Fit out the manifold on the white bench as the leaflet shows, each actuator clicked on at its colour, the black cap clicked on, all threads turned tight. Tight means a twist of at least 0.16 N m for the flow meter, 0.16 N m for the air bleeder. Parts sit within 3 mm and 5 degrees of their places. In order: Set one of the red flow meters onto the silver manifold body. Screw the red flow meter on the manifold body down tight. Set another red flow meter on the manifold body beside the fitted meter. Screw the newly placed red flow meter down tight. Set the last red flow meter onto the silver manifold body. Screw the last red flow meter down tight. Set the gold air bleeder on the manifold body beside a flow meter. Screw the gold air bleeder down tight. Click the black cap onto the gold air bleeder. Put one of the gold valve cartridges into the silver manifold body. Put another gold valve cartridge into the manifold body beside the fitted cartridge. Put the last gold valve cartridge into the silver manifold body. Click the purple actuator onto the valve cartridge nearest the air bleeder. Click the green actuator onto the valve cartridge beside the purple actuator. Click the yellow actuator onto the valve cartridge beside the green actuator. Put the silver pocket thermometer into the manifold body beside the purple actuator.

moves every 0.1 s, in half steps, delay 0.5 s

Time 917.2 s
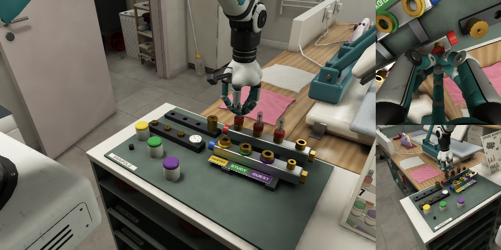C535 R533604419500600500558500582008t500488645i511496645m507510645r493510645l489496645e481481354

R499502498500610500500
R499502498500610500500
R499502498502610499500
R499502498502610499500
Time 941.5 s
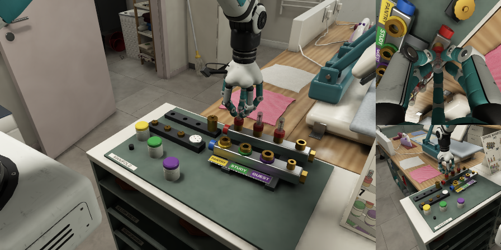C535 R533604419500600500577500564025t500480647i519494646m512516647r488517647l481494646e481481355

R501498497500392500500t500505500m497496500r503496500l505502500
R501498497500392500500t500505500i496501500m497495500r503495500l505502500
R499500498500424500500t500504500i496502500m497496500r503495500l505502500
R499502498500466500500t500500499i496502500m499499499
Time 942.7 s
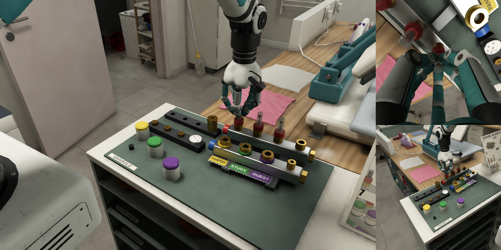C535 R533605419500600500425500566010t500487646i513496646m507511646r493510646l488496646e482481355

R497502499500606500500
R497502499500606500500
R497502499500608500500
R497502499502608499500
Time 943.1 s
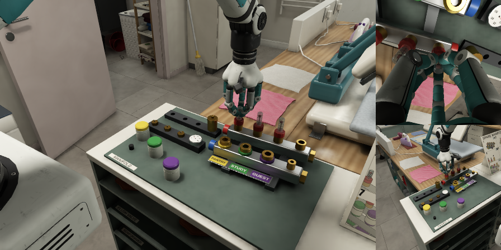C535 R533605419500600500476500597009t500487646i512496645m507510646r493510646l489496646e482481355

R497502499502608499500
R499502498501606502500
R499502498501606502500
R497502499500608500500l523506484
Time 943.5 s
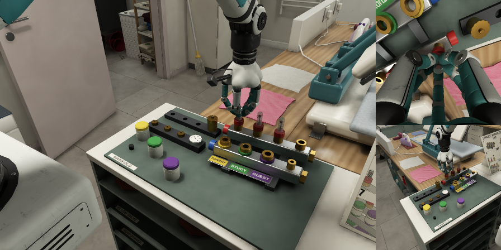C535 R533605419500600500559500581009t500487646i512496645m507510646r493510646l489496646e482482355

R498502501500608500500
R498502501502608499500t500518489i479511484m481481482r510478484l523502484
R500502500502606499500i480513485m480483483r507477485l523498485
R500500500500594500500i481515485m478485483r505476485l523495486
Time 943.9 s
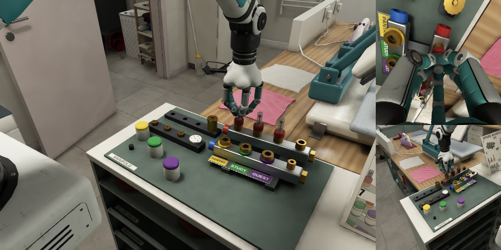C535 R533605419500600500599500517009t500487646i512495645m508509646r494510646l488497646e482482355

R501500502500580500500i482517485m476486483r502476485l523492486
R500500500500572500500t501518489i484518486m475488484r500475486l523490487
R502500499500568500500t501517489i485519486m474490484r499474486l523487487
R502500499500546500500t501517489i485520486m473491484r498474486l523486487
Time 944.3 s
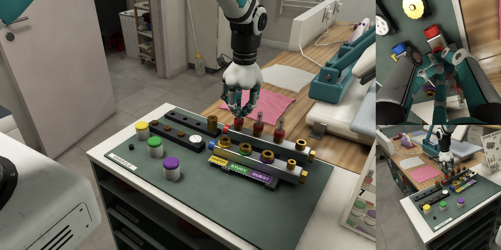C535 R533605419500600500587500451009t500488646i511492645m512506646r499512645l489502645e482481355

R502500499499520498500t501517489i486521486m472492484r497474486l523484486
Rt502517489i486523486m471493485r495473487l523483487
Rt502517489m471494485
Rt501514491i487518489m476494488r497478489l520488489
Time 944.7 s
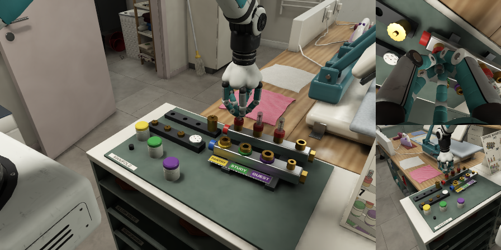C535 R533605419499600500539500408010t500488646i510490645m513504645r501512644l490503644e482482355

R502498499t501506498i495506497m493496497r499491497l507498497
Rt500499500i500499500m501500500r500501500l500500499
Ri501500500l500499500
Rm500501499r499500499l500498499
